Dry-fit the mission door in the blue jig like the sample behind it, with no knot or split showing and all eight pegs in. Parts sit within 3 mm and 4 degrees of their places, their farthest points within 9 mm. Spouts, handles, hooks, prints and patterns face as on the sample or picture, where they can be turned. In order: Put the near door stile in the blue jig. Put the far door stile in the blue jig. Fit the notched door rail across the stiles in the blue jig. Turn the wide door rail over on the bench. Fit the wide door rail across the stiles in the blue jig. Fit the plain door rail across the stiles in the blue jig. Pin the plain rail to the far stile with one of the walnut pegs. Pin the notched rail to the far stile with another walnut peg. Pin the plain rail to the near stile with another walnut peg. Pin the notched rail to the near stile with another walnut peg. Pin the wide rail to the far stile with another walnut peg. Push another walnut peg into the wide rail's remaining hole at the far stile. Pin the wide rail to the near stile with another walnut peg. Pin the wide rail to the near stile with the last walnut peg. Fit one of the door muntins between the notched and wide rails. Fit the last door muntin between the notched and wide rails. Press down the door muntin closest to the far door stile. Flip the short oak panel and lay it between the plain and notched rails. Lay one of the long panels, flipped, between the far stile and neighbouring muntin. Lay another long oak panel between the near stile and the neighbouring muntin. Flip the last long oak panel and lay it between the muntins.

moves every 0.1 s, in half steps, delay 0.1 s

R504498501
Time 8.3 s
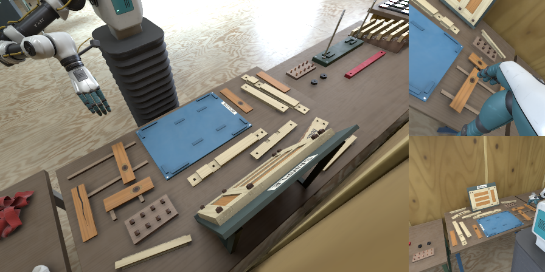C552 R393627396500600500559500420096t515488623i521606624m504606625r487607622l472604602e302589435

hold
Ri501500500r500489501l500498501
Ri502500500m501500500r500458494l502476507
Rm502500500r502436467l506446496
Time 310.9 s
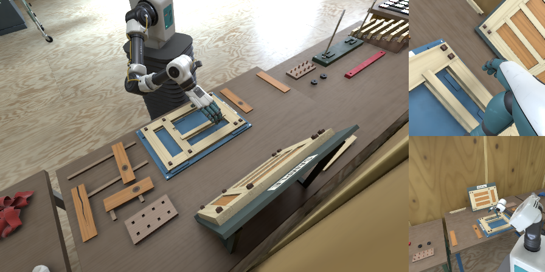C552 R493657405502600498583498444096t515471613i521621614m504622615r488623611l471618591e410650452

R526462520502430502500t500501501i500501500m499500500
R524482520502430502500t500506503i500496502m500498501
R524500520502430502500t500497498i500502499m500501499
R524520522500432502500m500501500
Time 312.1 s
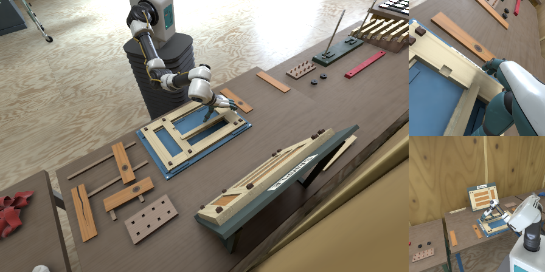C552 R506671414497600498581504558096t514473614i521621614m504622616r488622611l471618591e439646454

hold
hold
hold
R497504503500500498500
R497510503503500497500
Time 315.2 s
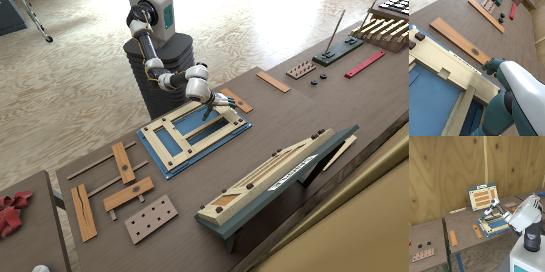C552 R505668414500600500582500558096t516473614i521621614m504621616r488622611l471618591e437645453

hold
Rt499501501i500498502r500498501
Rt500505504i501493505m501496503r500476506l500493506
Rt500510507i502490507m502490507r500437495l503460515
Rt500513507i502489507m502487508r502425469l506429498
Rt500511506i502489506m501488507r503444451l507430466
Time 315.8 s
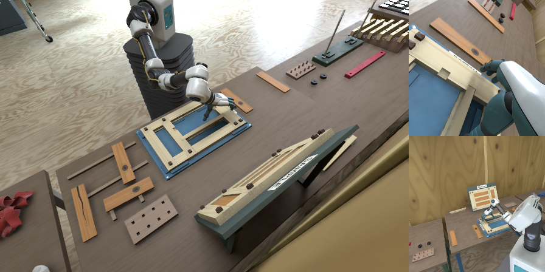C552 R505668414500600500582500558096t515477618i522616619m505618619r487596617l472607599e437645453

Ri501493504r502477463l505461457
Rr501495480l502490471
hold
R498494502t500510502i500494501m500494500r500500496l501500495
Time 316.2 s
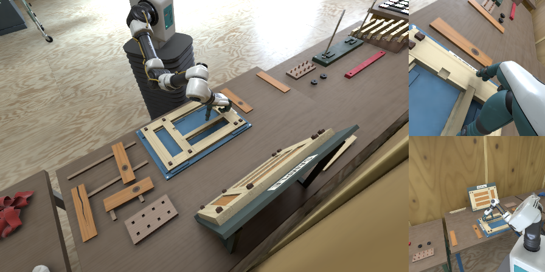C552 R505668414500600500582500558096t515488623i524605625m506606625r490540570l478539565e437645453

R493484494500506500500t500516502i500488501m500488500
R487472485500514500500t500515501i500490500
R475456464500528498500t500510500m500488500l500500499
R461444444500542498500t500508500i500494499m500488500
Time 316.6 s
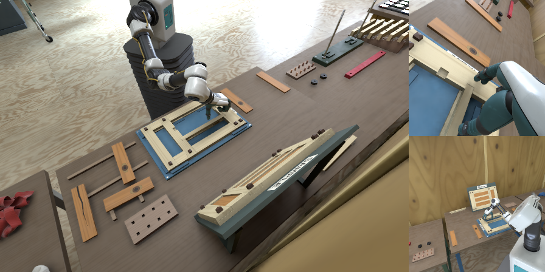C552 R505665412500600500584500554078t515502625i524593627m506596625r490540566l479539560e436644452

R448434427500556498500t500512500i500490500m500488500
R445432423500560498500t500512500i500489500m500488500
R449438425501558496500i500489500m500488500
R457450435501550496500t500508500i500489500m500489500
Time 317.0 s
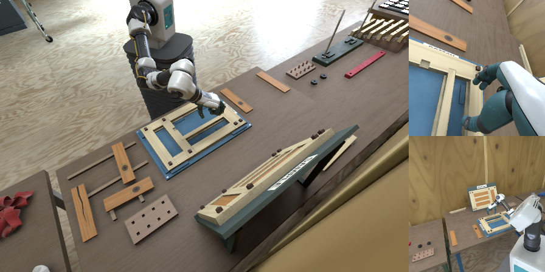C552 R495652397502600500598498518051t515516625i524582626m506580626r490540566l479539560e424636445

R467466454498538498500t500503500i500490500m500495500
R478476469498526500500t500503500i500494500m500496500
R488488487t500502499m500498499
R497492497500504500500t500511498i500495499m500493498r500500498l500500498
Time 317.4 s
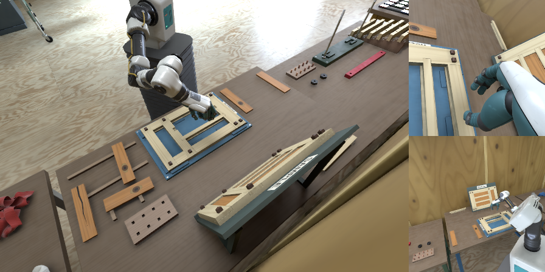C552 R489647388504600500600496496037t515520625i524572626m506572626r490540566l479539560e420634444

Rt500504499i500497499m500498499r500500499l501500500
R499496504t500509498i500495499m500496499r500501498l500500498
Rt500496501i500502500m500503501r500500501l500500501
hold
hold
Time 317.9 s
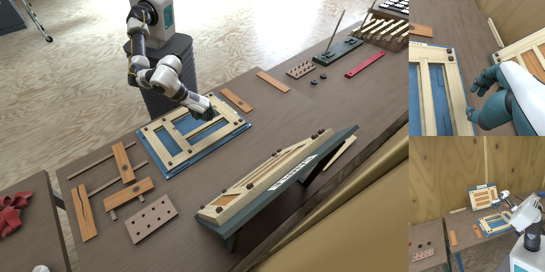C552 R489646387503600500600497494024t515528623i524567625m506568624r490540565l478539558e420634444

R497496503
hold
hold
hold
hold
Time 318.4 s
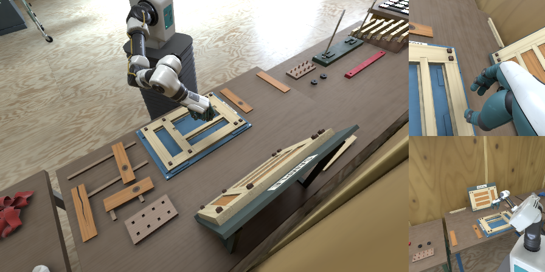C552 R489646387503600500600497494032t515523625i524570625m506570625r490540566l478539560e419633444

B504499505
B510498512
R502498502 B518497522
B525497531
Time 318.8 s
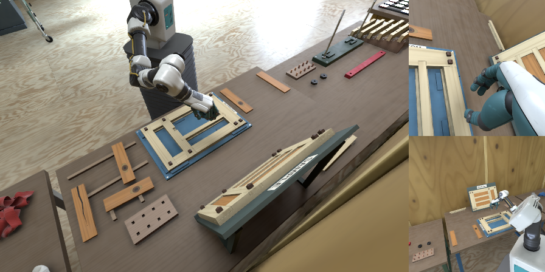C552 R497646388504600500600496497032t515523625i524570625m506570625r490540566l478539560e426634441

B532496539
B538496545
B542495551
B546495555
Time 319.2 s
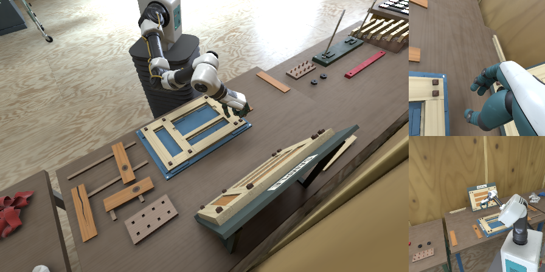C552 R532646391503600501599496510032t515523625i524570625m506570625r490540566l478539560e455634435

B548495559
B550495560
B549495560
B548495558
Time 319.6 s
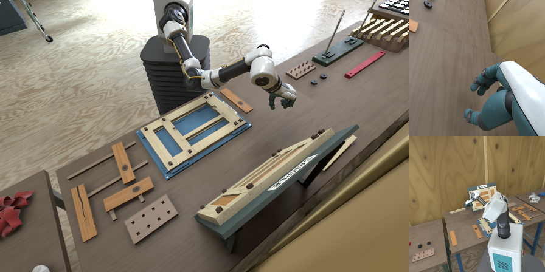C552 R573647401503600501597497524032t515523625i524570625m506571625r490540566l478539560e485634433

B546495557
B542495551
B537495546
B532496538
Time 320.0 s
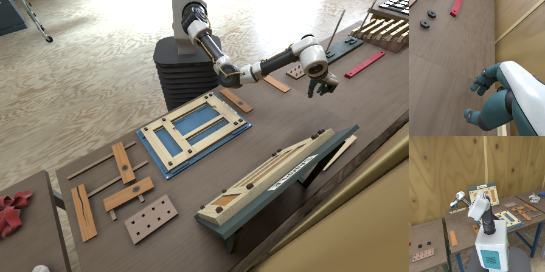C552 R613646417503600501592497539032t515523625i524570625m506571625r490540566l478539560e522634435

B525497530
B518497522
B510498514
hold
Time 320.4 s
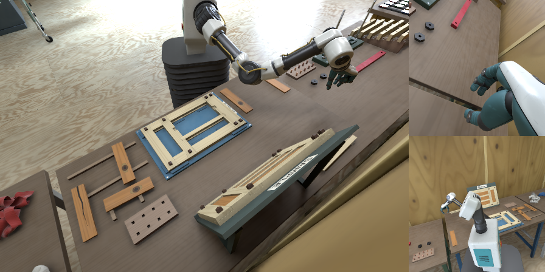C552 R633646428503600502588497547032t515523625i524570625m506571625r490540566l478539560e543633439

hold
hold
hold
hold
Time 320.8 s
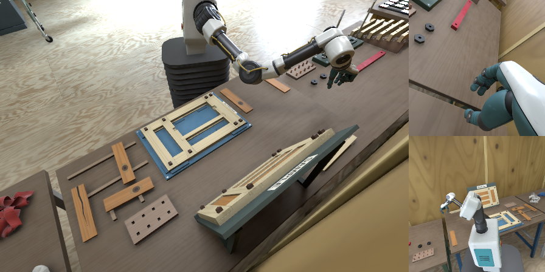C552 R633646429503600502588496547032t515523625i524570625m506571625r490540566l478539560e545633440

hold
hold
hold
hold
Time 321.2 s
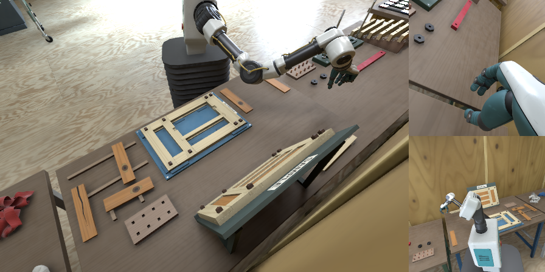C552 R634646429503600502588497547032t515523625i524570625m506571625r490540566l478539560e545633440

R497506503e504508501
R499524504e502524498
R500544502500500502500e501542494
R500554502e498550489
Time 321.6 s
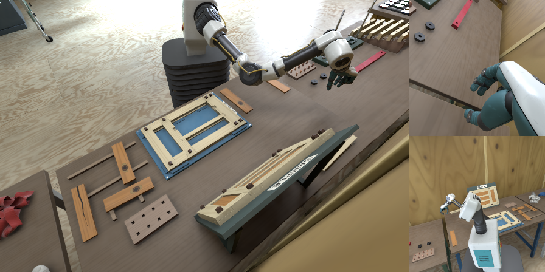C552 R634650429503600502588497547032t515523625i524570625m506571625r490540566l478539560e545635440

R498554502e495550487
R496542501e491544484
R496526501500500498500e494538482
R496508501e499526487
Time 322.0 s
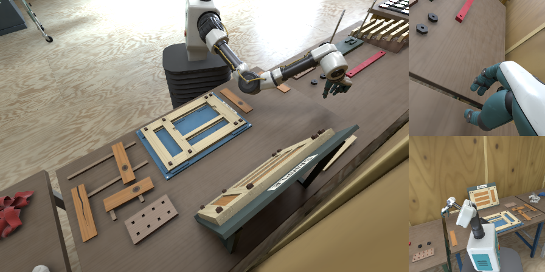C552 R634661429502600501588497547032t515523625i524570625m506571625r490540566l478539560e544645437

R495494503500500498500
hold
hold
hold
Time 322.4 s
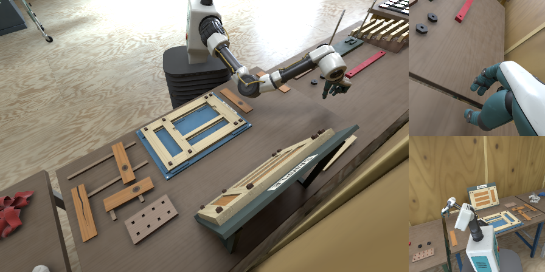C552 R634661429503600502588496547032t515523625i524570625m506571625r490540566l478539560e543648435

hold
R498500489500508500500
R496500472500516500500
R493502449500530498500
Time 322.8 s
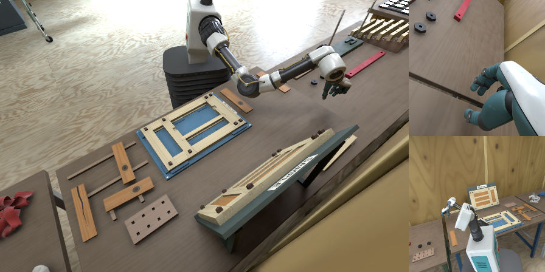C552 R634661427503600502590496544032t515523625i524570625m506571625r490540566l478539560e543648435

R491502430500542498500
R492502412500554498500
R493504402501558496500
R493506400499562496500
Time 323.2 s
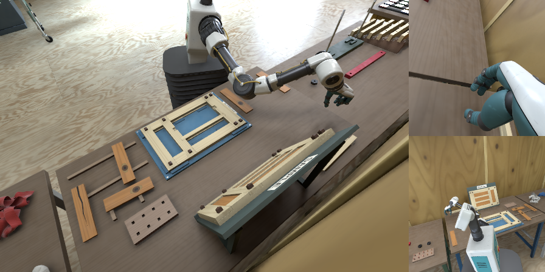C552 R633662413504600501599495516032t515523625i524570625m506571625r490540566l478539560e538646431

R490506397498564498500
R487504399498564498500
R484504402497562497500
R480504402497562497500
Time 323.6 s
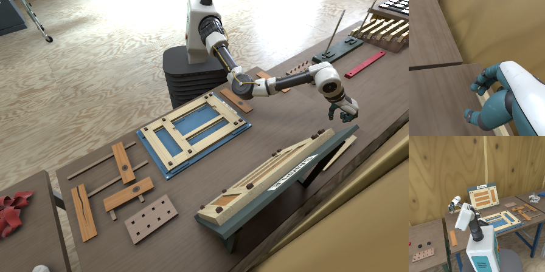C552 R631664392507600499596493473032t515523625i524570625m506571625r490540566l478539560e536645430

R480504404497562497500
R482504406497562497500
R486504413497558497500
R487508430496548499500
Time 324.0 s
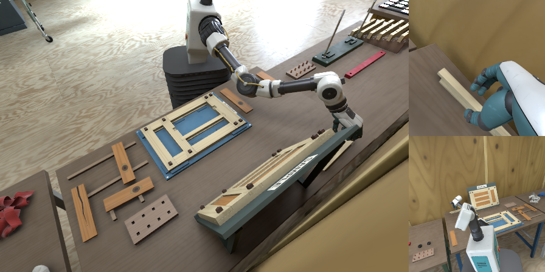C552 R628666372507600495577491437032t515523625i524570625m506571625r490540566l478539560e542646434

R490512451498534500500
R493518476498518500500
R495522493
R497516503498502502500
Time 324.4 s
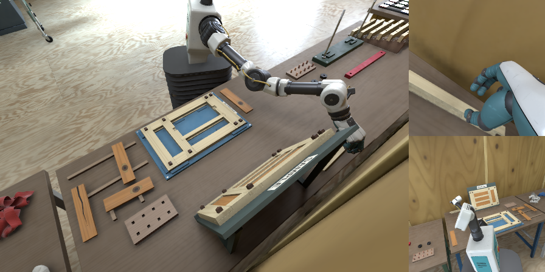C552 R627669362507600493562490422032t515523625i524570625m506571625r490540566l478539560e552642439

hold
hold
hold
hold
hold
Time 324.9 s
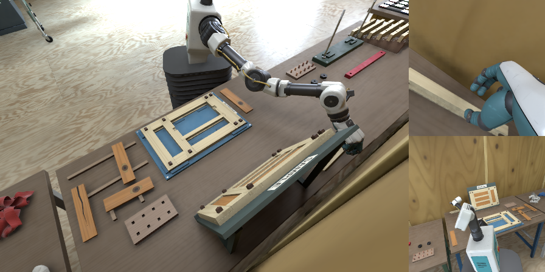C552 R627671362506600492562490422032t515523625i524570625m506571625r490540566l478539560e552643440

R495496505
hold
R493496505
hold
hold
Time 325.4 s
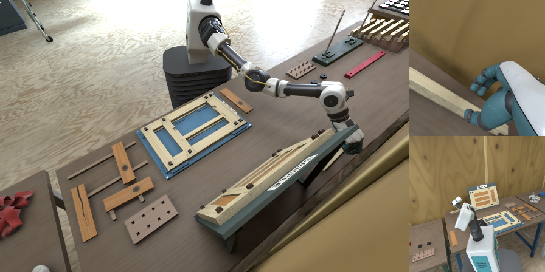C552 R627671363506600492562490422032t515523625i524570625m506571625r490540566l478539560e551644439

hold
R497506505
R497518505
R495528505
R495530503
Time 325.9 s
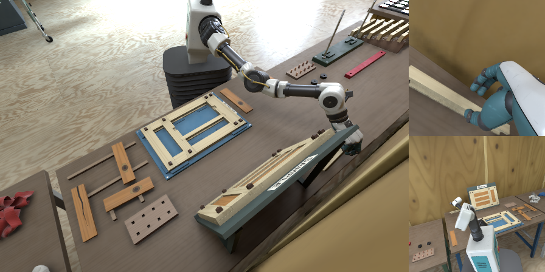C552 R627673363506600492562490422032t515523625i524570625m506571625r490540566l478539560e551645439

R495526503
R495520503
R495510503
hold
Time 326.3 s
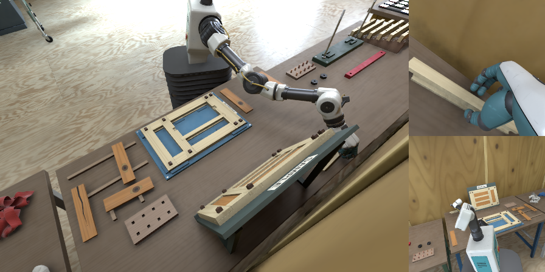C552 R627679363506600492562490422032t515523625i524570625m506571625r490540566l478539560e550647439

hold
hold
Rt500506500i500496500m500496500
hold
Rt500506500m500495500
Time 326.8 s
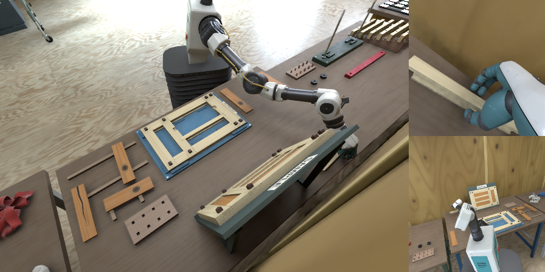C552 R627680363506600492562490422031t515524625i524570625m506570625r490540566l478539560e550647440

Rt500505500i500496500m500495500
Rt500505500m500496500
Rt499500500i500496500m501500500
Rt500503499i500499500m500499499
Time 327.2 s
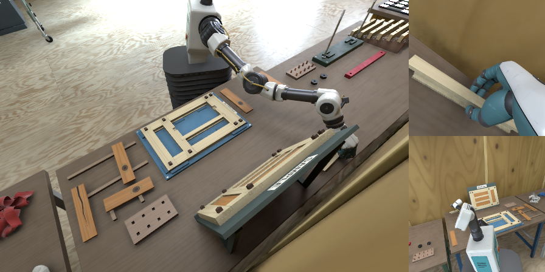C552 R627679363506600492562490422019t515531625i524565625m506564625r490540566l478539560e550647440

Rt501510497i499496499m500495498r500501498l501500498
Rt501518494i499493498m499491497r500500497
Rt502519493i499492497m500491496l501500497
R495488503i499491497m500491496r500500497
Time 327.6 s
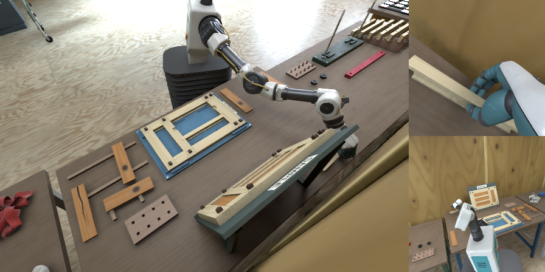C552 R627679363506600492562490422015t515533624i524564625m506564625r490540564l479539558e550647440

R497476503r500500497l501500497
R497464503m499491497
R497460503r500500497l500500498
R495466503l500500498
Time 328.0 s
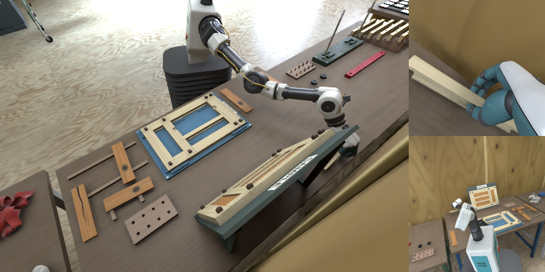C552 R627676363506600492562490422015t515533624i524563625m506563625r490540561l479539555e551646439

hold
R495492505r500501497l500501498
hold
hold
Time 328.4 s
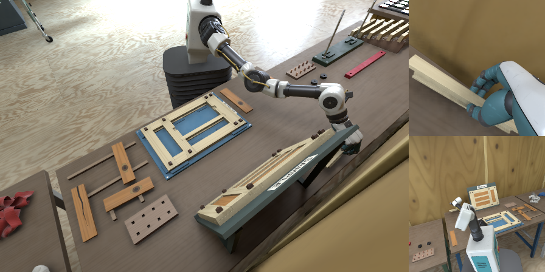C552 R627673363506600492562490422015t515533624i524563625m506563625r490540558l479540553e551645439

R495494503t501518494r500501499l500501499
R495484503500500498500e503488503
R495468503e503470505
R495450505r499501499l500501499e507450508
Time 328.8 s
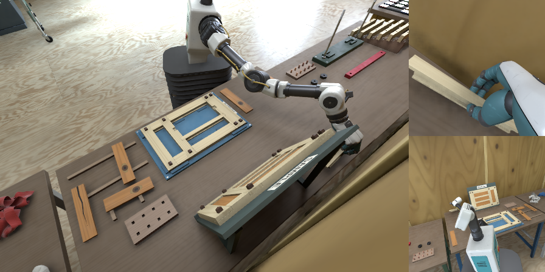C552 R627672363506600492562490422015t515533624i524563625m506563625r490541557l478541552e551644439

R495440505e510436512
R495442505e512434513
R495454503498500500500e510438512
R497456505e510436512
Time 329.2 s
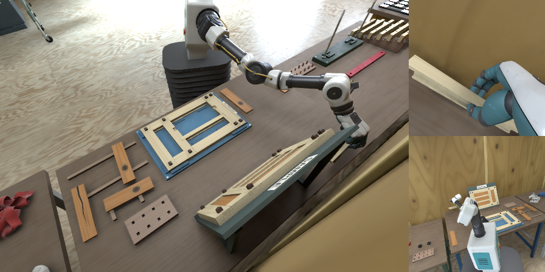C552 R627661363507599492562490422015t515533624i524563625m506563625r490542556l478542551e552634441

R497452503e510426512
R495446505500500500500e512420513
R495450505e512420513
R495454505e512422513
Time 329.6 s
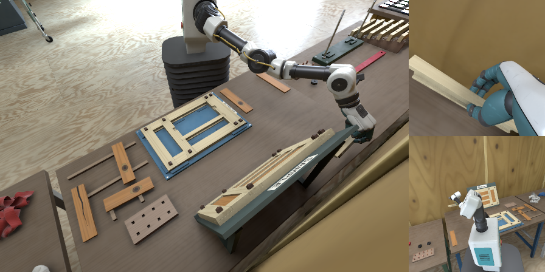C552 R627651362507599492562489422015t515533624i524563625m506563625r489542556l478542551e554617443

R495456505e512420513
R496458507e514410513
R494464507e515392514
R494478509
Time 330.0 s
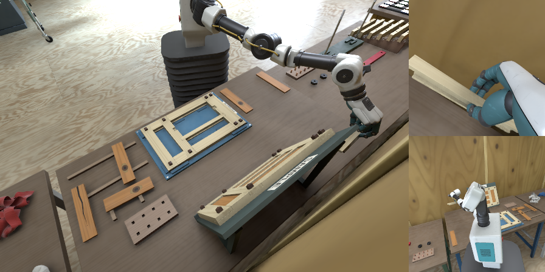C552 R628644362507599492562490422015t515533624i524563625m506563625r489542556l478542551e555605445

hold
R492502508500500502500
R495494505
hold
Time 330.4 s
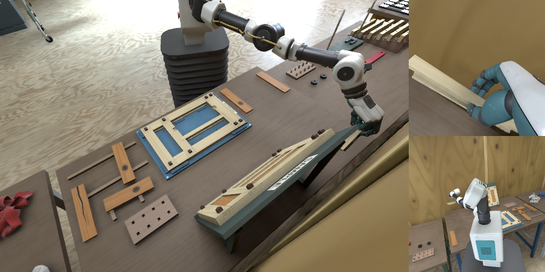C552 R628643363506600492562490422015t515533624i524563625m506563625r489542556l478542551e556597447

hold
R488492508e482540490
R488494520500498500500e466578486
R486500528500496500500
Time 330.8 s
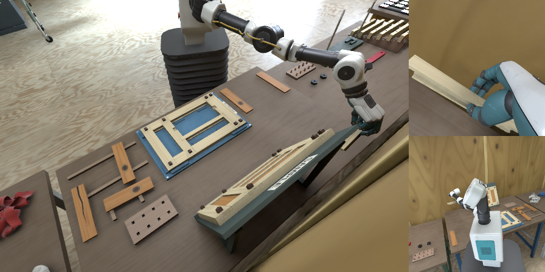C552 R627643363506599492562490422015t515533624i524563625m506563625r489542556l478542551e556599446

R489498532500494500500
R485498540500494500500
R484500556500490500500
R480504563500488500500
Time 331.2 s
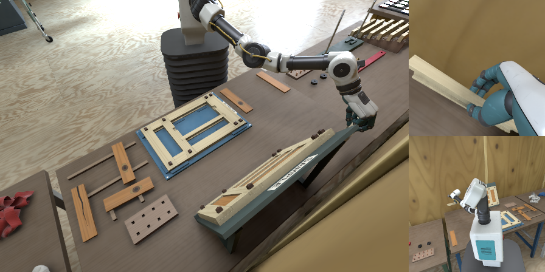C552 R625644371506599492566490425015t515533624i524563625m506563625r489542556l478542551e543618441

R480506573500486498500
R477510587500484498500
R475512603502482498500
R475514615502482500500
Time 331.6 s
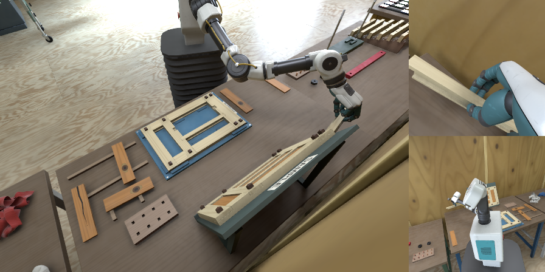C552 R622647385507599492572489432015t515533624i524563625m506563625r489542556l478542551e529623435

R476518628502480500500
R477520634502480500500
R477518632502480498500
R475518634502480498500
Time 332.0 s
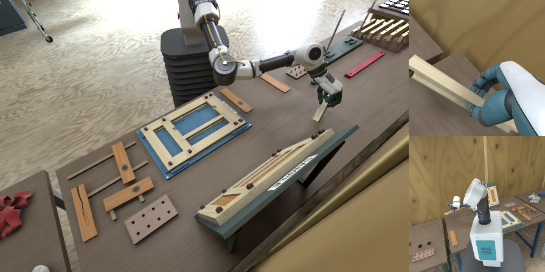C552 R616652413508599494581490443015t515533624i524563625m506563625r489542556l478542551e511618425

R471518633500478500500
R468518628500476500500
R464518629502474498500
R460520626502472498500
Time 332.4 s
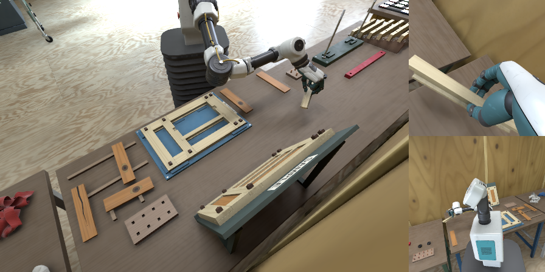C552 R610656435509599494588490454015t515533624i524563625m506563625r489542556l478542551e507618425

R458520626502470500500
R462520619500472500500
R467514603500476500500
R477510577500482500500
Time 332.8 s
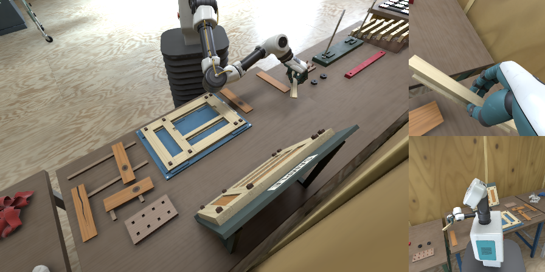C552 R602661458510599497595490472015t515533624i524563625m506563625r489542556l478542551e503635433

R485506552500488500500
R492504527
hold
Rt501517494i499492498m500490496r500501500
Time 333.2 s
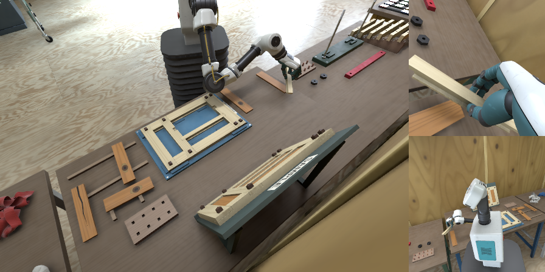C552 R599663467510599497597489479015t515533624i524563625m506563625r489542556l478542551e502650447

hold
R502496502
B499500498
B497499490
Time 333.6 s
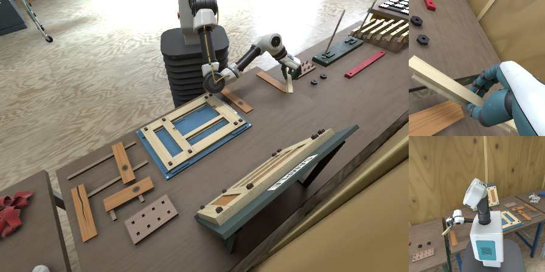C552 R599663467510599498597490479015t515533624i524563625m506563625r490543556l478542551e502650447

B494498478
B490498466
B487497456
B484497446
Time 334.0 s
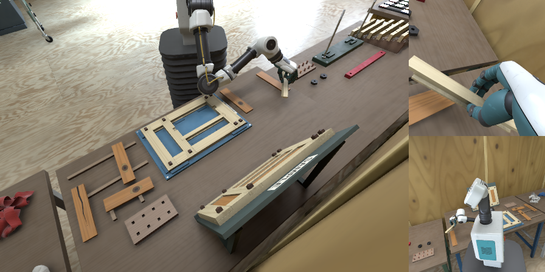C552 R591663458510599497595490472015t515533624i524563625m506563625r490543556l478542551e494650445

B481496437
B479496430
B477495424
B476496420
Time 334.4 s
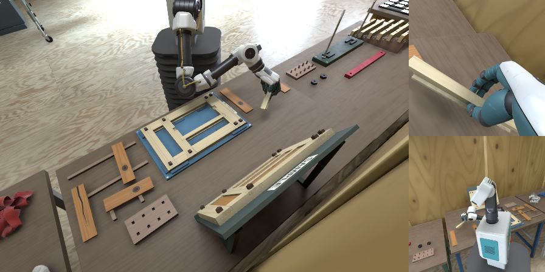C552 R565663437509599495588490455015t515533624i524563625m506563625r490543556l478542551e469650443

B475496417
B476496418
B476495420
B477495423
